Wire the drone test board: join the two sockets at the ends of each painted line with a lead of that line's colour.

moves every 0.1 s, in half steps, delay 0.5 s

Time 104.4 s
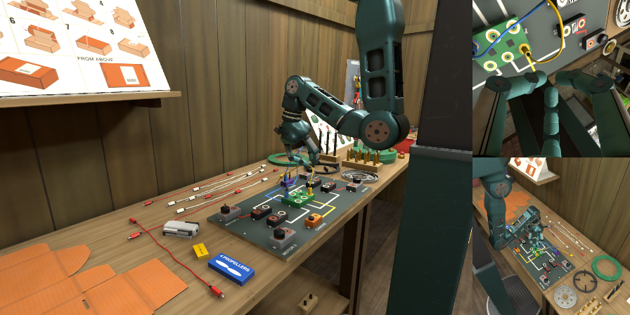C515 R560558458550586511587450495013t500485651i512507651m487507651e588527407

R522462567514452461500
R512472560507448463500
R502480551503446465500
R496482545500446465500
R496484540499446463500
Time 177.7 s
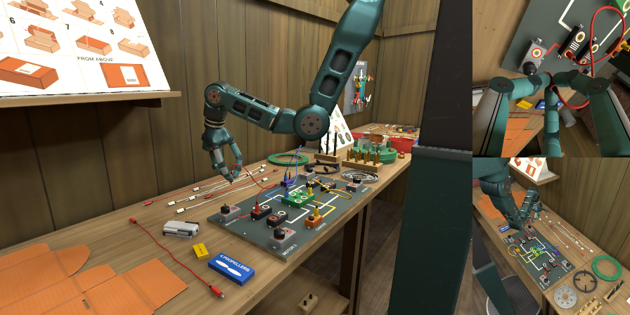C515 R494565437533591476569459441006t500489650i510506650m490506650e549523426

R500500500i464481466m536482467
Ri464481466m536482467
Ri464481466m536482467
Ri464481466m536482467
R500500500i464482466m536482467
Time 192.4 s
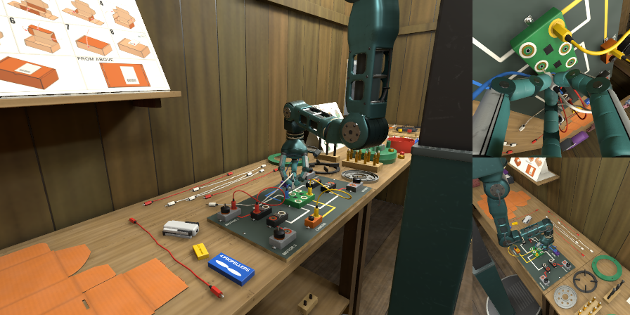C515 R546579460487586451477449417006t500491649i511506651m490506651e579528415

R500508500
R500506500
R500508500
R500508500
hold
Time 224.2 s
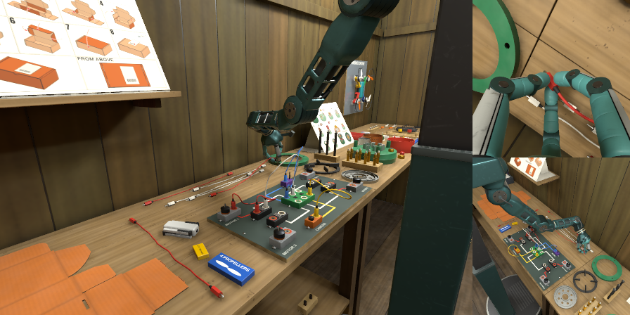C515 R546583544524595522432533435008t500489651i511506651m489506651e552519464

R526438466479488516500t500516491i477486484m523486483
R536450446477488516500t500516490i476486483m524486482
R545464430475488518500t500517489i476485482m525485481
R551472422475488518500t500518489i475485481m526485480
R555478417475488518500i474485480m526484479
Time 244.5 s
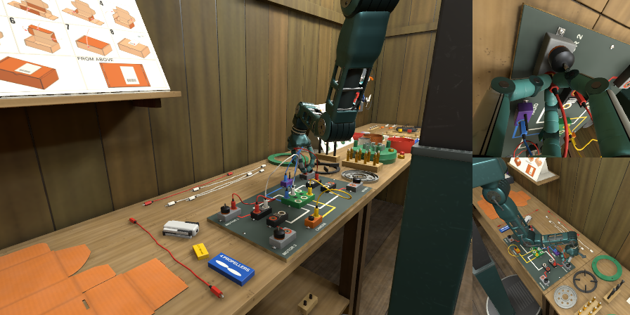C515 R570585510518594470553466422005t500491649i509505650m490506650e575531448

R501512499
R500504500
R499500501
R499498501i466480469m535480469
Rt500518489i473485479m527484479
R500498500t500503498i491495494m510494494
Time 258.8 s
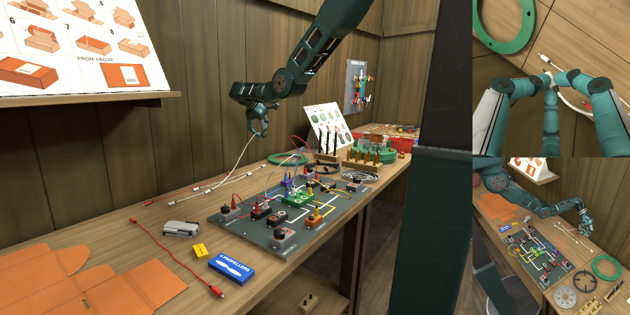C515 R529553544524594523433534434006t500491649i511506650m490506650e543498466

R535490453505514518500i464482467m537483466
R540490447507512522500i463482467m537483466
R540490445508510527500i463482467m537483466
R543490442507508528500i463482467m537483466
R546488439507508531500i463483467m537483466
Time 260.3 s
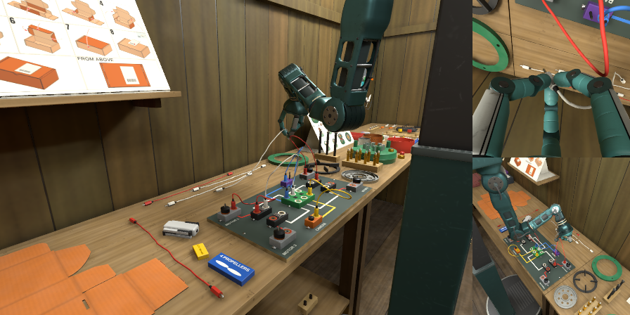C515 R554546508480594529412496453006t500491649i511506650m490506650e573520428

R518552478471512517500
R509560490469510515500
R506564500468510517500
R504570501469508515500
R501580501476506511500
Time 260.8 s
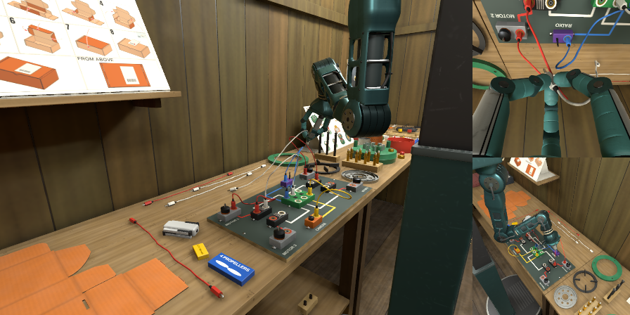C515 R568547488464590523409472469006t500491649i511506650m490506650e578521411

R500586500483502506500
R500576500490502502500
R500558500
R500532500
hold
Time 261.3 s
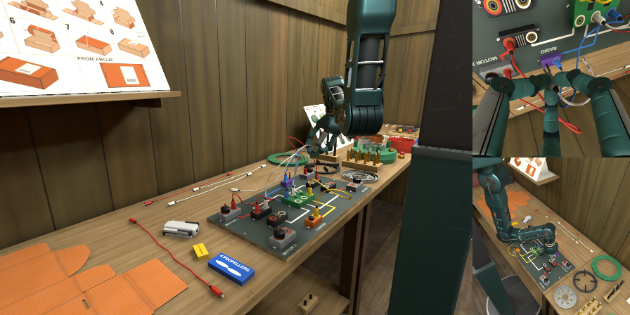C515 R570562484452587503413452488006t500491649i511506650m490506650e577521417

hold
hold
hold
hold
hold
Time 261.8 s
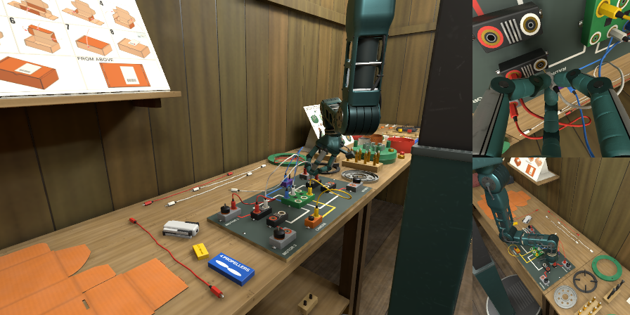C515 R570579484449586496414449494006t500491649i511506650m490506650e577521420

hold
hold
hold
hold
R501504499
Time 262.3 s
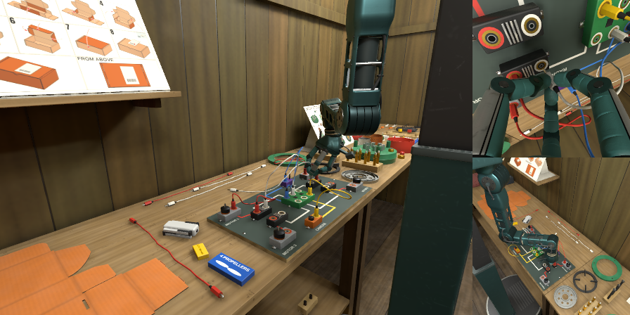C515 R570579484449586496414449494006t500491649i511506650m490506650e577521419

R501506499500498497500
R501508499
R500506500
R501508501
R500508500
R500506500
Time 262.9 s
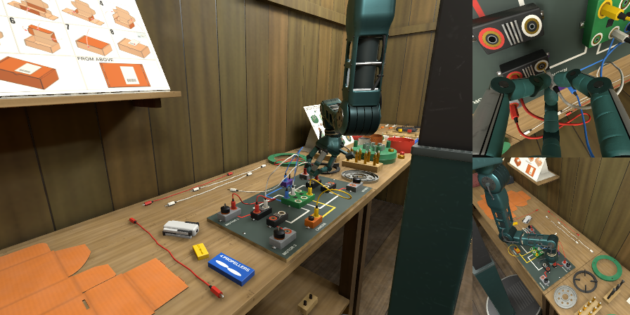C515 R570580484449586496414449494006t500491649i511506650m490506650e577521419

hold
hold
hold
hold
hold
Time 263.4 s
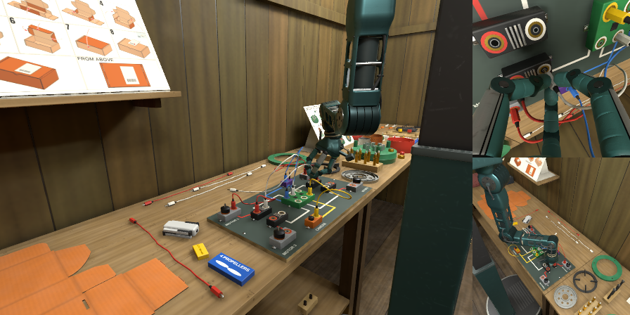C515 R570582484450587496414450493006t500491649i511506650m490506650e577521419

R500506500
R497510500
R497512500
R497514500
R499516499
R499518499
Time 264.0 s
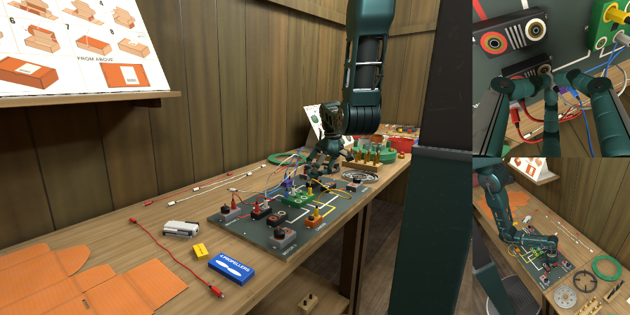C515 R570582484450587496414450493006t500491649i511506650m490506650e577521419

R496520499
R496522499
R493520499
R493524499
hold
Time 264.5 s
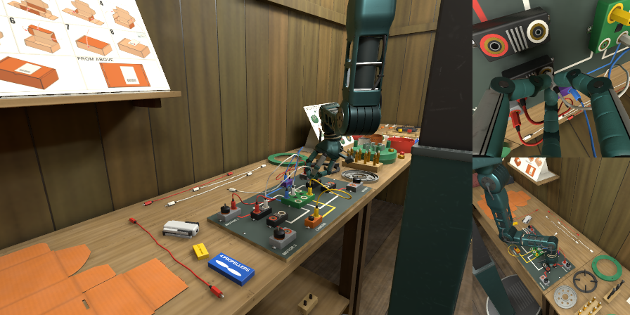C515 R570584484450587496414450493005t500491649i511506650m490506650e577521420

hold
hold
R496512499
R500502500
R500500500
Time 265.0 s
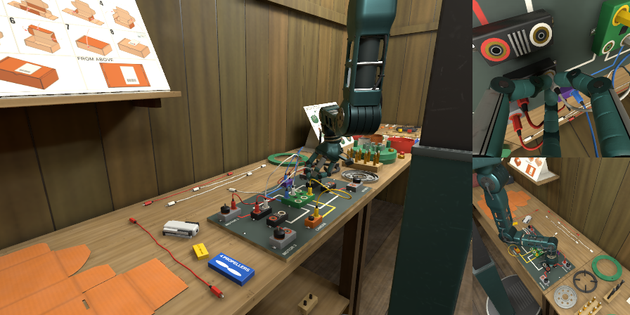C515 R570585484450587497414450492005t500493647i511506650m490506650e577521420

R500498500t500522485i466480469
Rt500515491i473484479m527484478
Rt500501500i490494494m510495494
Rt500490504i503502501m496503501
Rt500489505i505503502m494504502
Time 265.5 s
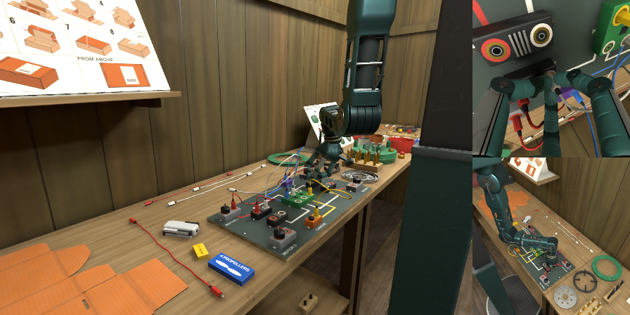C515 R570585484450587496414450493005t500493647i511507650m490506650e577521420

Rt500489504i505503502m494504502
hold
Rt500492503i501501500m499501500
R500500500t500492503
R500496500t500491504
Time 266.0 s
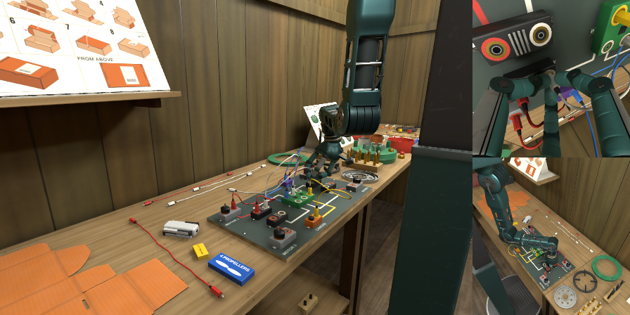C515 R570585484450587496414450493009t500490649i512507651m489507651e577521420

R500494500
R500490500t500492503
R501488499
R501490499
Rt500503499
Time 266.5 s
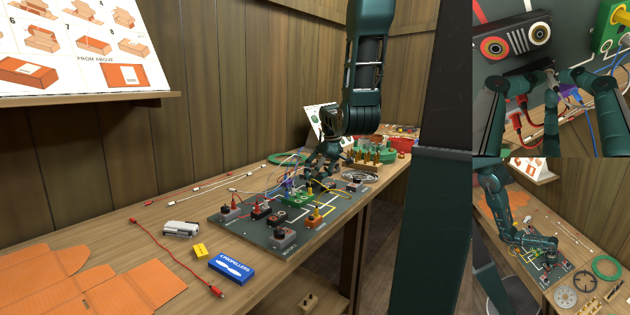C515 R570584484450587496414450493020t500483651i517510652m484509652e577521420

Rt500506498
hold
hold
hold
R499482501
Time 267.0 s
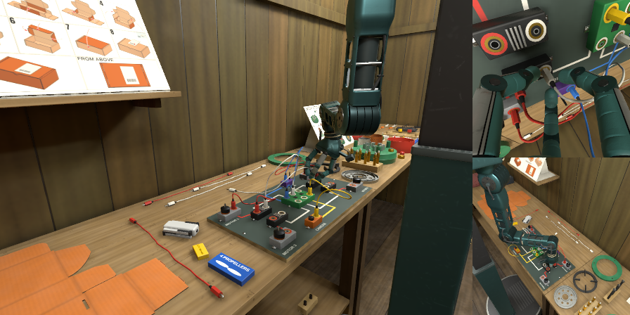C515 R570582484450587496414450493026t500475655i517510652m484509652e577521419

R499460501
R500440500
R501434499501500501500t500502500i498499500m501499500
R500432500510502501500t500504498i496498498m504498498
R499428499521502501500t500501500i499499500m501499500
R497404494535506500500
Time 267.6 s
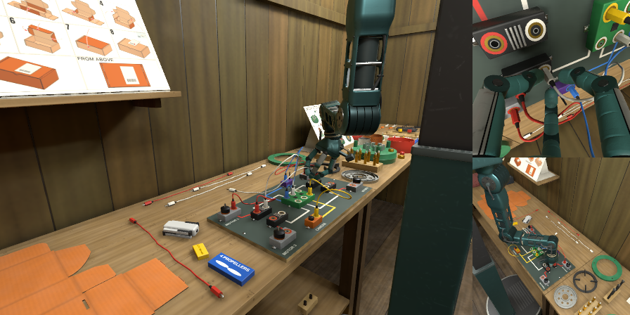C515 R570581484450587496414450493022t500481653i517510652m484509652e577521419

R497384494545512501500
R493396493546526507500
R486426495539540517500
R479454497528546529500
R470470500520546537500
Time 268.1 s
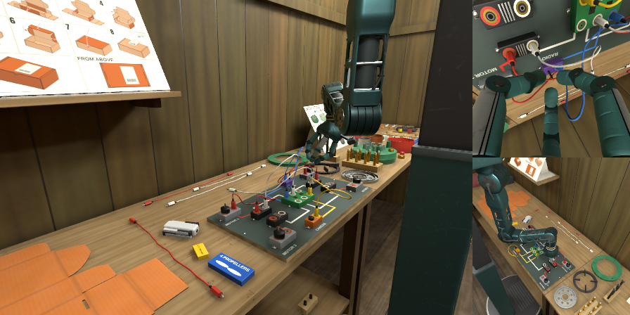C515 R570564484450587503413451490017t500483652i514508651m486508651e577521417

R456478503509544541500
R441482505496540543500
R429486506485536537500
R427490503479532532500
R428490501478530526500
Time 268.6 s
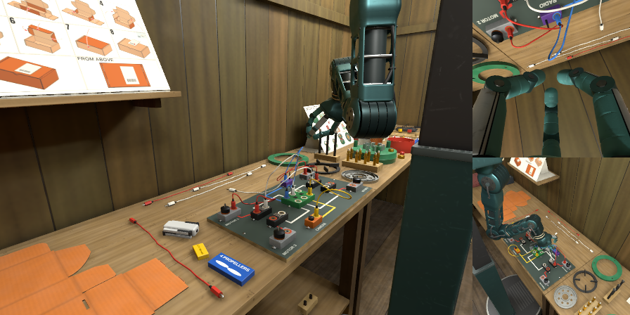C515 R567542484450574544416446495019t500482653i515509652m485509652e575519399

R435492500481532526500
R436500501483534530500
R438512502483536536500
R441516502483540536500
R443516499483542536500
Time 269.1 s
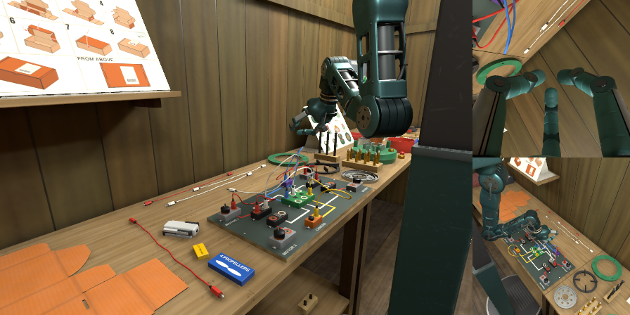C515 R552537485447560560441423524019t500482653i515509652m485509652e580518396

R445516498483542533500
R449520496482544535500
R450524495480546539500
R453528495479546540500
R456530495477546539500
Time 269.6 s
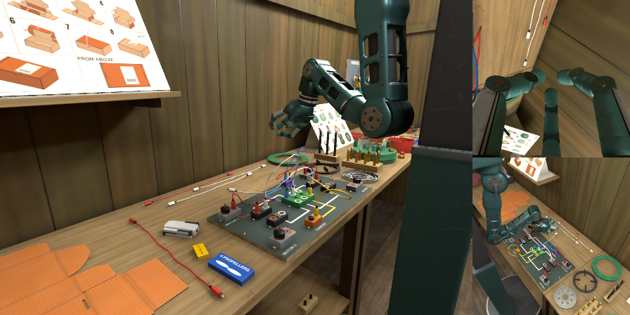C515 R536538486451556567475418551019t500482653i515509652m485509652e585519402

R460530496477544539500
R464534494476544541500
R467536494475542542500
R469538493473540541500
R471538493473540541500
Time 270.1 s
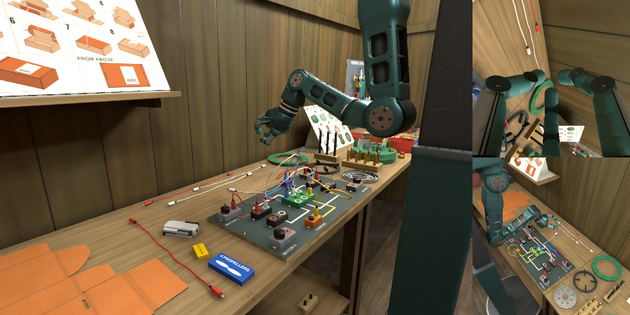C515 R523543485462554575523427564019t500482653i515509652m485509652e589519405

R474540493469540539500
R477540495466540537500
R479538499463540534500
R479536499460538528500
R480538501457538526500
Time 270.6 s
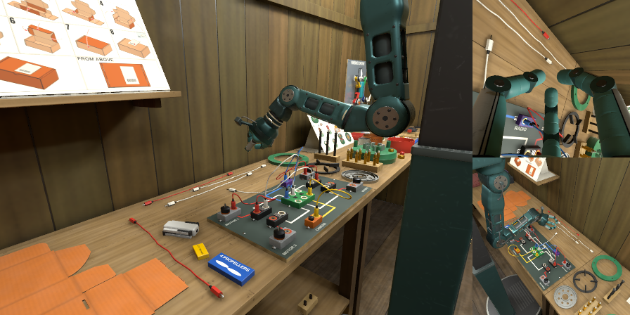C515 R514552484472559576569457559019t500482653i515509652m485509652e591519407

R482538502457538526500
R485538502457540526500
R485536502456540524500
R487536502456540524500
R490538502457540523500
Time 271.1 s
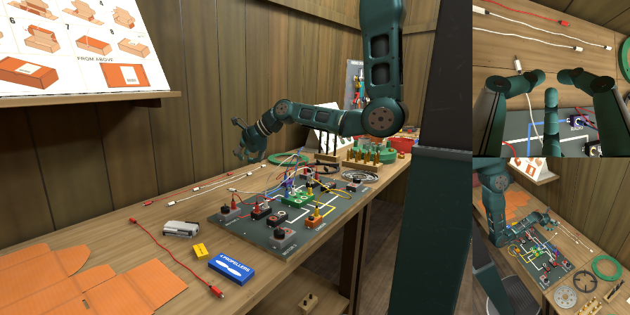C515 R508562482478573564593497536019t500482653i515509652m485509652e588520410

R493540502457540523500
R493538502458540521500
R496530502465534517500
R497520503475524512500
R500512500488512508500
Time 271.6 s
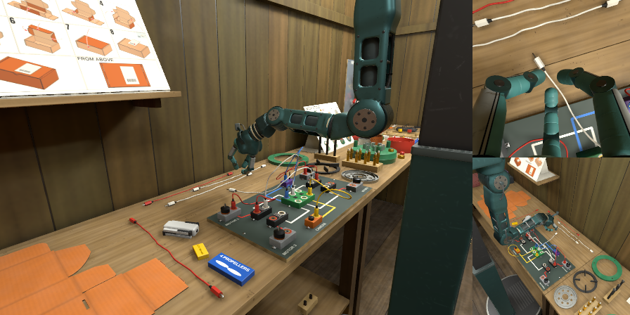C515 R503573482478589540597525496019t500482653i515509652m485509652e582521415

hold
hold
hold
R482530513501502499500
R468558525499504499500
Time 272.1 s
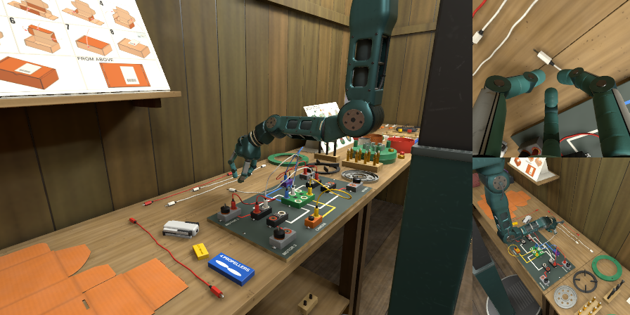C515 R502581482471594517584533458019t500482653i515509652m485509652e578521418

R471558522499504499500
R485538511
R496522502
R500512500
R499506501
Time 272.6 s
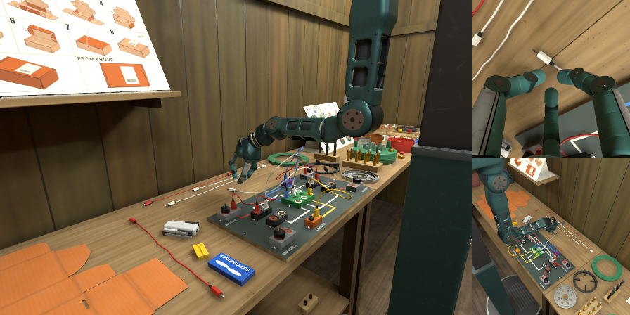C515 R501584483471594516583534456019t500482653i515509652m485509652e577521419

R494508503
R489508506
R489508506i498499500m502499500
R490506505i496498500m504498500
R494506503m499501501
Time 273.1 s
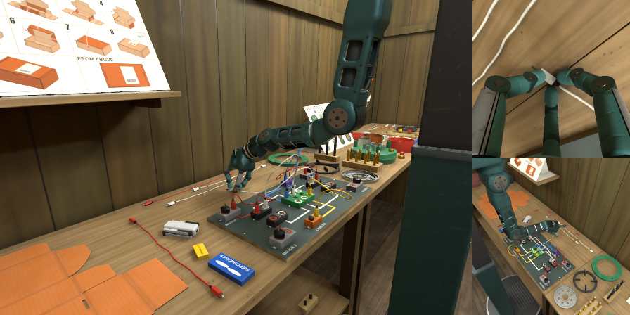C515 R497593486471594517582533454019t500482653i515509652m485509652e571520425

R496506502t500500501i501500500m499500500
R496506502t500506497i494496496m507496496
R494504500t500507497i493496496m508495496
R497502500t500504498i494496497m507496497
R499494499i493496497m507496497
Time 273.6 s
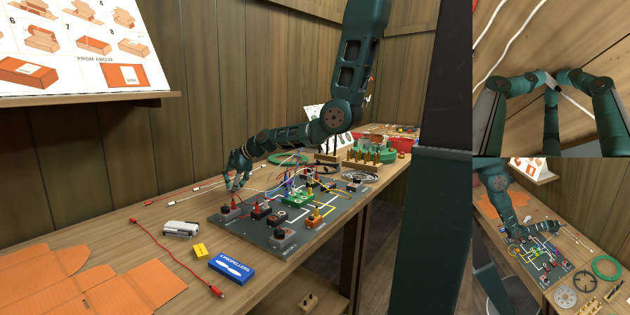C515 R494593487471594517582533454015t500483652i514508652m487508652e569520427

R501488499t500504498i492496496m508495496
R501474499t500505498i491495495m509495495
R500464500t500505498i490495495m510494495
R500456500i489494494m511494494
R500456500t500505498i488494493m513493493
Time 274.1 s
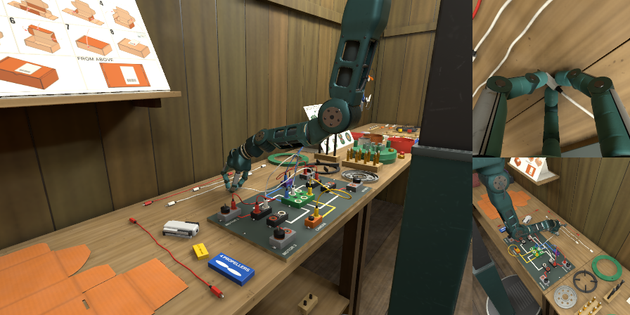C515 R493593488471594517582533454013t500486651i513507651m487507652e568520427

R500470500t500505498i487493493m514493493
R500488500t500506498i486493492m515492492
Rt500507497i485492491m515492491
Ri483492491m517491490
Rt500508496i482491490m518491489
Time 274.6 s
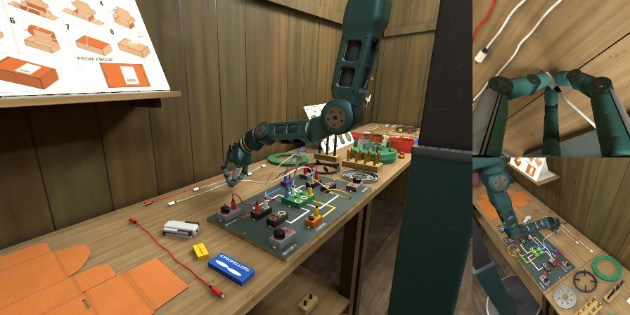C515 R494586488471594516582533454010t500488650i512507651m488507651e570520426

R500490500503498500500t500508495i482491489m519491488
R501468499506494500500t500509495i481491488m520490487
R510442495510490498500t500509495i479490487m521490486
R522420491513486495500t500509495i478490486m522489486
R540414483514486491500t500510495i477489485m523489485
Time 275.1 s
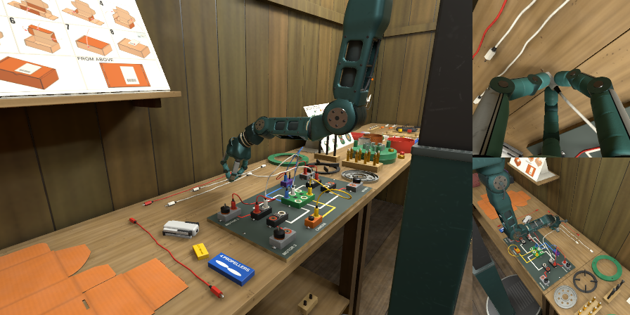C515 R494583488472594516582533454009t500489650i512507651m488507651e571520425

R561420475514488488500t500511494i476489484m524489484
R574432470511490485500i476489483m525488483
R578438469509492484500t500512493i475488482m526488482
R581442468509496481500t500513493i474488481m527487481
R582446467508496480500i473488481m527487480
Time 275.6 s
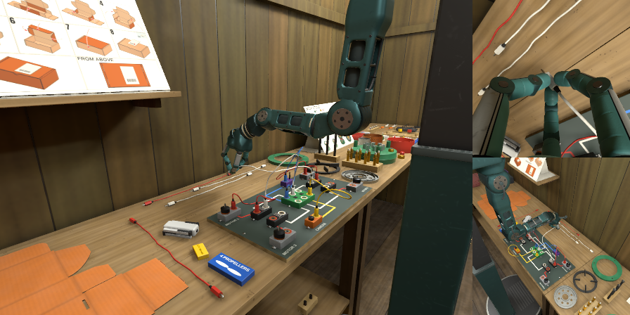C515 R496572487472594520586534462008t500490650i511506651m489507651e574521422

R585450467505498477500t500514492i472487480m528487479
R586458465500500473500t500514491i471487478m529486477
R588468467495502470500t500515491i470487478m530486477
R588478467487502467500i469486476m531486476
R582494470483504465500t500516490i469486475m532486475
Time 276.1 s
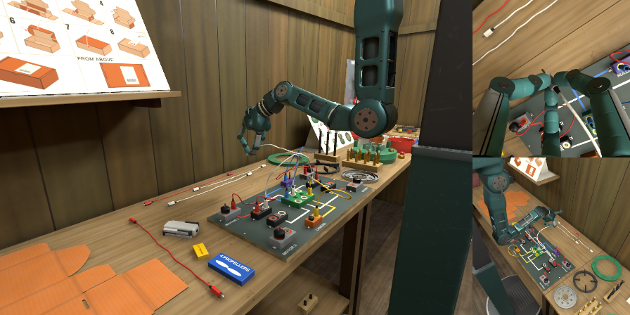C515 R514554480481594528592527472007t500490650i511506651m489506651e584520411

R573512474482504467500t500517489i468486474m532485474
R557534479482500467500i467485474m533485473
R539554484482494467500t500518489i466485473m534484472
R521562492482490470500t500518488i466485471m535484470
R508560497479490473500t500519488i465484470m535484469
